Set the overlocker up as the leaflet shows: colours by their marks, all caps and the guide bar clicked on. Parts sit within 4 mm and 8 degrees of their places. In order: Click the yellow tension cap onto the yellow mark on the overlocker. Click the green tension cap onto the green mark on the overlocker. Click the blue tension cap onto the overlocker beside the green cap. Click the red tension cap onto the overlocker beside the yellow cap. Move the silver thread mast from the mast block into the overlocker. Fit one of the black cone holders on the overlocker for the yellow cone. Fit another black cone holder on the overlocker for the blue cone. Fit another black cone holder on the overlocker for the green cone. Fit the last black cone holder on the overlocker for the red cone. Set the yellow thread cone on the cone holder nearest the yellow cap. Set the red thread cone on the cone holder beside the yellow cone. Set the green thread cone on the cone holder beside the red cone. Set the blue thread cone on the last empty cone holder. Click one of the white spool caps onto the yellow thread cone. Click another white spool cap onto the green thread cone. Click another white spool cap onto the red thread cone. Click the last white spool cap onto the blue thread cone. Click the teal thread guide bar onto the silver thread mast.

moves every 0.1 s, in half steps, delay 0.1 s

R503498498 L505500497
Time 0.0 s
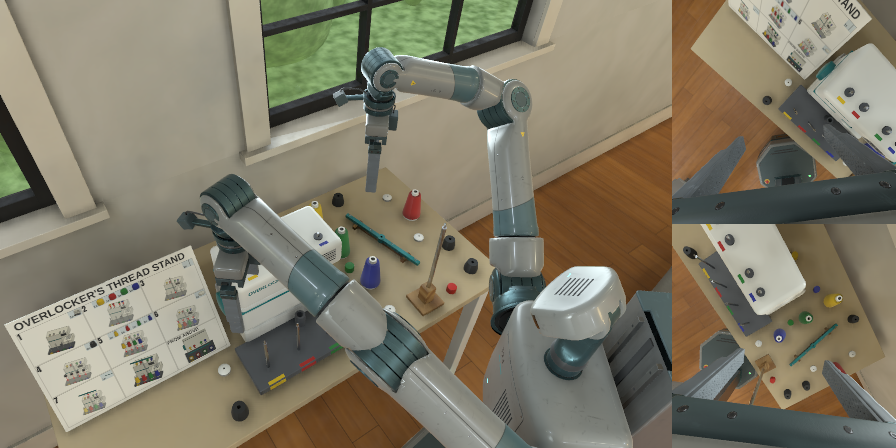C546 R530697480500600500508500600128e606660500 L464706390500600500508500600128e529672345

R503494498 L505496497e496504505
R503486498e496488501 L505488497e496496505
R501472497e496474501 L504474495e496482505
R501456497e494460499 L504458495e497468507
R502440496e494448499 L504442495e495466515
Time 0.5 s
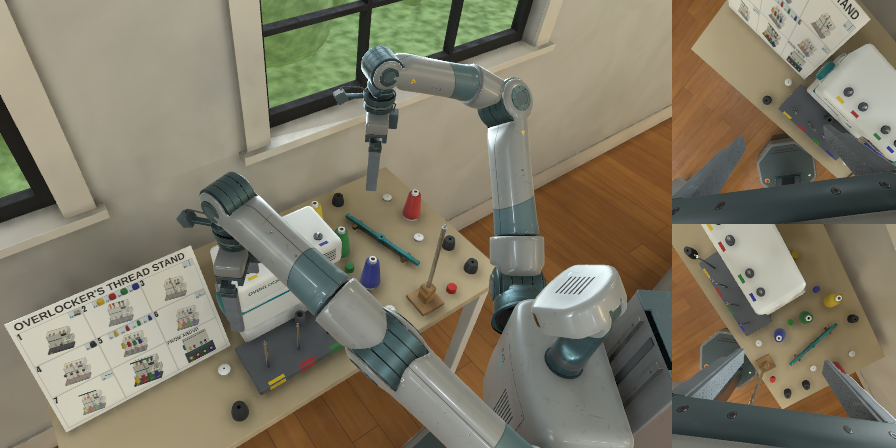C546 R530695480500600500508500600128e606659500 L465705390500600500508500600128e529671345

R503428498e495440496 L505430497e492480532
R503428498e494438494 L505430497e490482533
R502432499e495440496 L505436497e493474526
R501438497e494442499 L504440495e496458512
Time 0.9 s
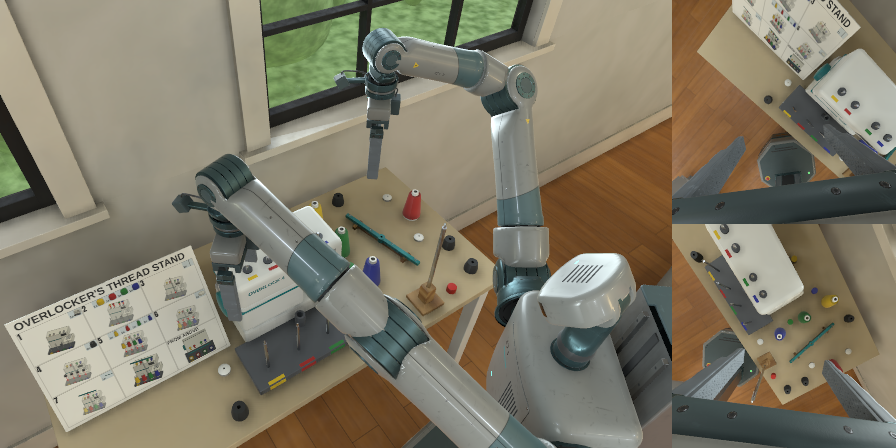C546 R530684480500600500508500600128e606647499 L465694391500600500508500600128e528664349

R502440496e496442501 L504442495e498446504
R502440496e496440501 L507442496e499440498
R503440498e496442501 L507442496e499440498
R503438498e496442501 L507438496e498448504
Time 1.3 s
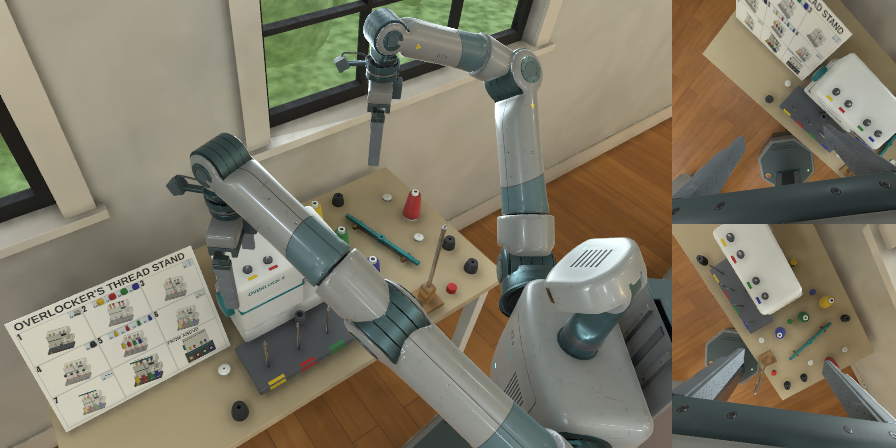C546 R529675480500600500508500600128e606638499 L464684390500600500508500600128e528654349

R502438496e496442501 L504440495e498444501
R502436496e496440501 L504438495e498448504
R502436496e496440501 L504440495e499444503
R503436498e496440501 L507440496e498442501
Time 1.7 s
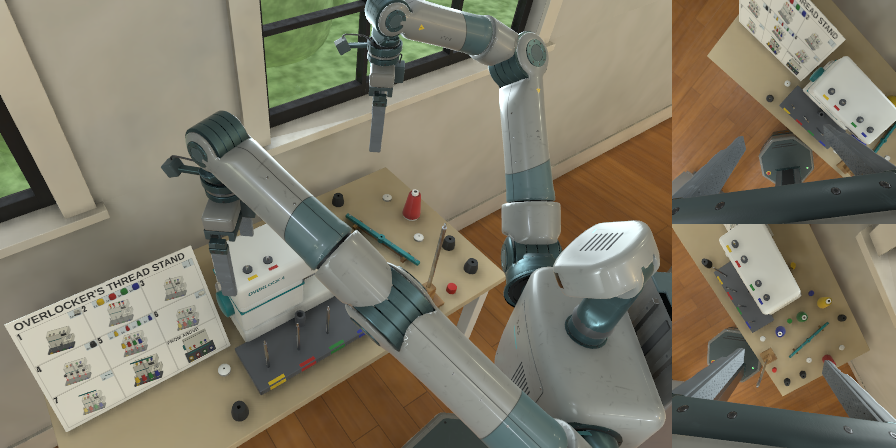C546 R529665480500600500508500600128e606628499 L464675390500600500508500600128e528645349

R503440498e496442501 L507444496e501436494
R503450498e498446504 L507450496e502424482
R502462496e496458505 L506464494e503430479
L506478494e502456484
